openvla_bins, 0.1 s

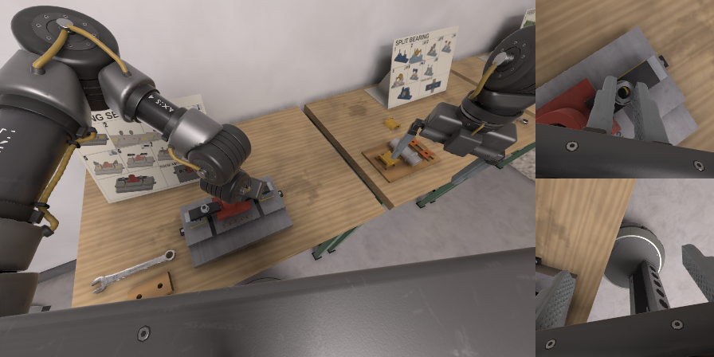R 337 -29 413, 0 56 83, 84 46 -31, 110. L -46 19 593, 20 6 98, 93 31 -21, 18. Base. Camera 640, 0 -56 -83

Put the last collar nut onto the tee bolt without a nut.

128 128 128 128 128 128 255 128 129 131 128 128 128 1 128 128 128
